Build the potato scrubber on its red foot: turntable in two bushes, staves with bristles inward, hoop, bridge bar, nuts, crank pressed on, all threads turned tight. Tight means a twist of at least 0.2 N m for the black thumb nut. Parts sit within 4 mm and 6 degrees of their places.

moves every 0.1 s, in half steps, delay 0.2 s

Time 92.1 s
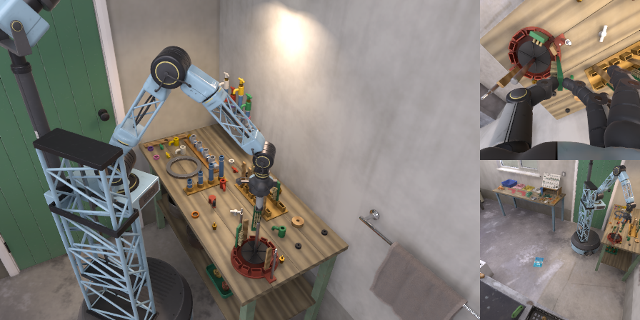C537 R528766521499600506504494600003t500486675i530595676m500513677r470595676e446616529

R500528500
hold
hold
R498500501
hold
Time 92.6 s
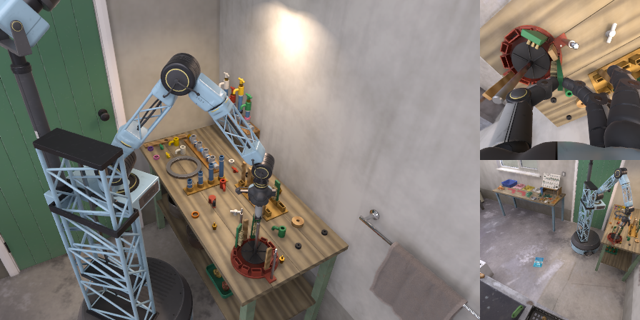C537 R528777521499600506504494600003t500486675i530595676m500513677r470595676e453621528

R500502500
R500506500
R500512500
R498514501
R500514500
R500512500
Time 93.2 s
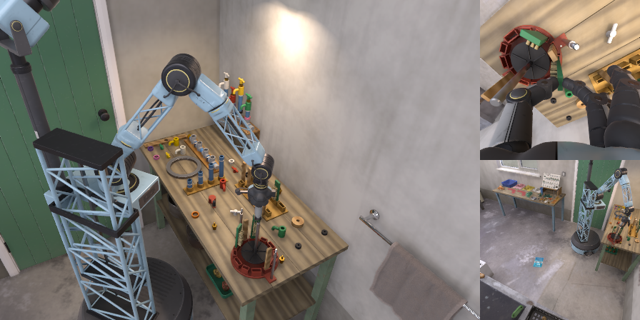C537 R528778521499600506504494600003t500486675i530595676m500513677r470595676e453621528

R500512500
R498512501
R498514501
R500514500
R500512500
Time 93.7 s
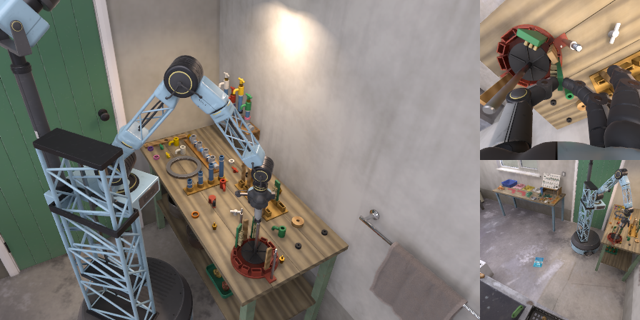C537 R528781521499600506503494600003t500486675i530595676m500513677r470595676e455623527

R500500500t500518492m500469483
Rt500505498m500490496
Rt500499500m500500501
Rm500501500
Rt500499500
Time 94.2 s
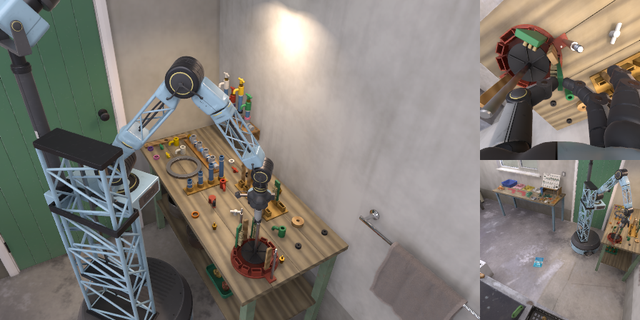C537 R528782521499600506504494600005t500485675i530595676m500514678r470595676e456623527

Rm500500499
Rt500497500m500502500
Rt500495500m500504500
R500494500
R500478500i500509496r500508496
R500460500i500519490r500519490
R500450500i500519489r500520488
